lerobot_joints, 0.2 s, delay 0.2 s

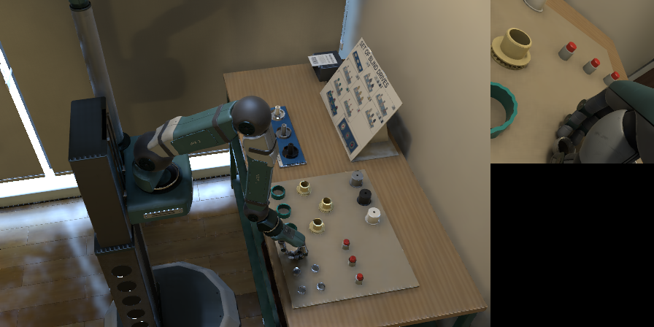R joints 26 50 134 -41 0, 434 -167 27, 0 0 -100, 90 -44 0, 18, tips 15 30 124, 24 61 126, 6 64 125. Torso joints 677. Base. Camera 120 -1072 1434, 13 68 -72, 98 -20 -1
{"j1.pos": 26.2, "j2.pos": 49.6, "j3.pos": 134.3, "j4.pos": -41.1, "j5.pos": 0.1, "grip.pos": 19, "thumb_x.pos": 15.0, "thumb_y.pos": 29.6, "thumb_z.pos": 124.1, "index_x.pos": 24.1, "index_y.pos": 61.4, "index_z.pos": 125.6, "middle_x.pos": 6.2, "middle_y.pos": 63.9, "middle_z.pos": 124.8, "t1.pos": 676.8, "forward.pos": 0.0, "left.pos": 0.0, "turn_left.pos": 0.0}

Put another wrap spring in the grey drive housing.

{"j1.pos": 24.8, "j2.pos": 44.3, "j3.pos": 135.9, "j4.pos": -37.4, "j5.pos": 0.0, "grip.pos": 3, "thumb_x.pos": 16.2, "thumb_y.pos": 40.7, "thumb_z.pos": 121.1, "index_x.pos": 23.0, "index_y.pos": 55.8, "index_z.pos": 124.1, "middle_x.pos": 6.1, "middle_y.pos": 60.1, "middle_z.pos": 123.5, "t1.pos": 676.8, "forward.pos": 0.0, "left.pos": 0.0, "turn_left.pos": 0.0}
